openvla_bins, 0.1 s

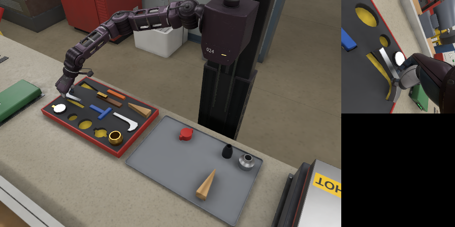R -470 -83 1158, -18 45 87, -52 71 -47, 5, tips 13 27 104, 13 53 105, 5 37 56, -9 35 49, -18 34 45. Base. Camera 849, 0 -69 -73

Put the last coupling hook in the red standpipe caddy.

128 129 129 133 123 129 0 128 128 128 128 128 128 128 128 128 128 128 128 128 128 128 128 128 128
